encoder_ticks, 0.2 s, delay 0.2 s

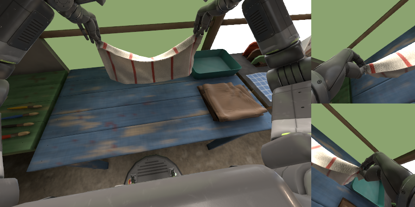R joints 88 45 -51 84 63 -84 22, 617 -294 1102, 11 2 -99, 98 14 11, 0, tips 17 46 122, 20 60 126, 4 55 124, -12 51 121, -28 53 109. L joints 95 33 -64 87 56 -88 46, 618 160 1100, 10 1 -99, -99 0 -10, 0, tips 16 -46 121, 17 -61 125, 4 -55 124, -12 -53 122, -28 -55 109. Torso joints 258. Base. Head -8 52. Camera 102 -21 1335, 55 -8 -83, -14 -99 0
3051,2561,1466,3001,2762,1092,2293,0,17,46,122,20,60,126,4,55,124,-12,51,121,-28,53,109,3132,2428,1315,3034,2688,1048,2572,0,16,-46,121,17,-61,125,4,-55,124,-12,-53,122,-28,-55,109,258,0,0,2048,1957,2640

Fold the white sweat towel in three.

3047,2566,1469,2999,2765,1095,2287,0,21,77,103,19,34,114,5,46,119,-12,51,121,-28,53,109,3134,2421,1313,3032,2685,1045,2576,0,21,-75,103,20,-37,115,5,-48,120,-12,-53,122,-28,-54,109,258,0,99,2046,1956,2640
